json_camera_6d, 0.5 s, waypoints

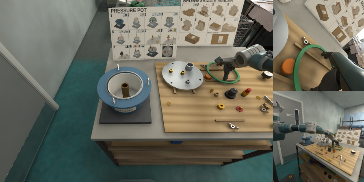R 493 -96 723, 19 64 74, 14 -77 63, 96, tips 17 0 126, 24 127 113, 4 129 119, -10 40 66, -22 39 60. Base. Head 0 52. Camera 541, 0 -62 -79
{"arm": {"position": [0.493, -0.096, 0.723], "rotation": [-0.971, 0.018, 0.237, 0.139, -0.767, 0.626], "gripper": 0.096, "thumb": [0.017, 0.000, 0.126], "index": [0.024, 0.127, 0.113], "middle": [0.004, 0.129, 0.119], "ring": [-0.010, 0.040, 0.066], "little": [-0.022, 0.039, 0.060]}, "base": [0.000, 0.000, 0.000], "head": [0.000, 0.901]}

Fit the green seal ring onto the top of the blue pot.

{"arm": {"position": [0.492, -0.094, 0.715], "rotation": [-0.971, 0.015, 0.237, 0.140, -0.770, 0.623], "gripper": 0.096, "thumb": [0.016, -0.006, 0.124], "index": [0.024, 0.127, 0.113], "middle": [0.004, 0.130, 0.120], "ring": [-0.010, 0.041, 0.066], "little": [-0.021, 0.039, 0.059]}, "base": [0.000, 0.000, 0.001], "head": [0.000, 0.901]}
